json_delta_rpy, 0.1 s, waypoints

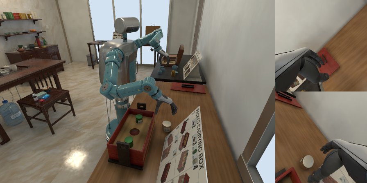R 496 -495 146, -1 -1 -100, 95 31 -2, 88, tips 15 -5 125, 21 99 126, 4 98 125. L 414 113 261, 0 1 -100, -100 2 0, 32, tips 15 -24 124, 21 -70 125, 4 -71 126. Base. Camera 542 -1209 664, -25 85 -47, 96 27 -3

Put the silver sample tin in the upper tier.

{"right": {"position": {"x": 14.2, "y": 0.7, "z": -53.7}, "rotation": {"roll": 0.0, "pitch": -0.6, "yaw": 3.6}, "thumb": {"thumb_x": 0.1, "thumb_y": 0.1, "thumb_z": 0.0}, "index": {"index_x": -0.1, "index_y": -0.1, "index_z": 0.0}, "middle": {"middle_x": 0.1, "middle_y": -0.8, "middle_z": -0.1}}, "left": {"position": {"x": 0.7, "y": 0.4, "z": 0.7}, "rotation": {"roll": -0.4, "pitch": 0.0, "yaw": 0.0}, "thumb": {"thumb_x": 0.1, "thumb_y": 0.5, "thumb_z": 0.0}, "index": {"index_x": -0.5, "index_y": 0.0, "index_z": 0.0}, "middle": {"middle_x": 0.0, "middle_y": -0.1, "middle_z": 0.0}}, "base": {"forward": 0.0, "left": -0.4, "turn_left": 0.0}}
